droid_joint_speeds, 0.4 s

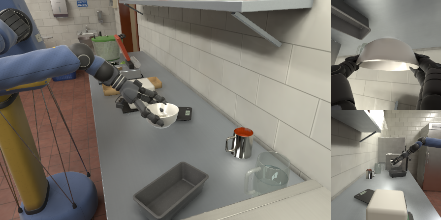R joints 124 109 -121 118 -49 -32 16, 625 -793 237, 70 -30 -65, 38 92 -1, 114, tips 0 -66 177, 15 66 178, -15 74 179. Torso joints 812. Camera 401 -1579 639, 27 86 -43, 95 -31 -4

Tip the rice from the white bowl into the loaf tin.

[-0.01, 0.00, 0.03, 0.00, -0.02, 0.01, 0.02, 0.35, 0.000, 0.000, 0.000, 0.000, 0.000, 0.000, 0.000, 0.000, 0.000, -0.004]
